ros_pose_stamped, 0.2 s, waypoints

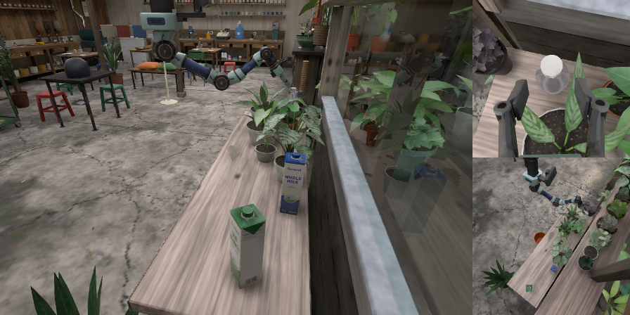R 694 188 1086, 62 17 -77, 26 -97 0, 60. Base. Camera 733 -1462 1449, -19 86 -48, 98 22 1
pose: {position: {x: 0.6941, y: 0.1880, z: 1.0856}, orientation: {x: -0.932, y: -0.124, z: -0.339, w: 0.045}}
gripper: {position: 0.0600}
base: {forward: 0.0000, left: 0.0000, turn_left: 0.000}

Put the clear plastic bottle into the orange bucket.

pose: {position: {x: 0.7135, y: 0.1930, z: 1.0736}, orientation: {x: -0.931, y: -0.124, z: -0.340, w: 0.045}}
base: {forward: 0.0001, left: -0.0001, turn_left: 0.000}
